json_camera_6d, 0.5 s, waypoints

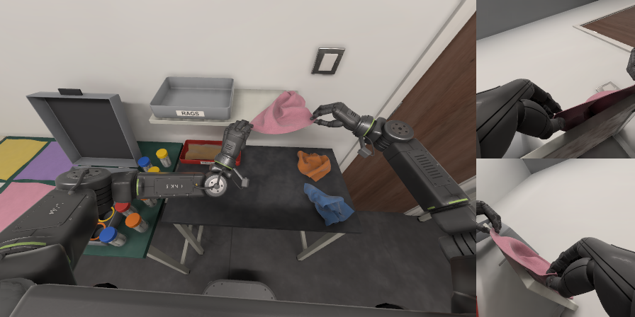R 247 -125 564, -66 0 75, -48 -77 -42, 0, tips 13 36 103, 18 47 106, 4 45 104, -11 40 102, -23 42 92. L 35 -94 551, 48 -58 66, -7 72 69, 0, tips 13 -37 103, 18 -48 105, 3 -46 104, -10 -43 102, -23 -44 92. Base. Camera 708, 0 -63 -78
{"right": {"position": [0.247, -0.125, 0.564], "rotation": [-0.578, 0.636, -0.512, -0.478, -0.772, -0.419], "gripper": 0.000, "thumb": [0.013, 0.036, 0.103], "index": [0.018, 0.047, 0.106], "middle": [0.004, 0.045, 0.104], "ring": [-0.011, 0.040, 0.102], "little": [-0.023, 0.042, 0.092]}, "left": {"position": [0.035, -0.094, 0.551], "rotation": [0.872, 0.382, -0.306, -0.073, 0.719, 0.691], "gripper": 0.000, "thumb": [0.013, -0.037, 0.103], "index": [0.018, -0.048, 0.105], "middle": [0.003, -0.046, 0.104], "ring": [-0.010, -0.043, 0.102], "little": [-0.023, -0.044, 0.092]}, "base": [0.000, 0.000, 0.000]}

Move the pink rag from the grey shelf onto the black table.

{"right": {"position": [0.249, -0.075, 0.511], "rotation": [-0.576, 0.636, -0.514, -0.475, -0.772, -0.422], "gripper": 0.000, "thumb": [0.015, 0.055, 0.094], "index": [0.017, 0.033, 0.100], "middle": [0.003, 0.042, 0.102], "ring": [-0.011, 0.040, 0.102], "little": [-0.023, 0.042, 0.092]}, "left": {"position": [0.034, -0.043, 0.501], "rotation": [0.827, 0.442, -0.347, -0.152, 0.770, 0.620], "gripper": 0.000, "thumb": [0.015, -0.050, 0.097], "index": [0.017, -0.038, 0.101], "middle": [0.003, -0.043, 0.103], "ring": [-0.010, -0.042, 0.102], "little": [-0.023, -0.044, 0.092]}, "base": [0.000, 0.000, 0.000]}
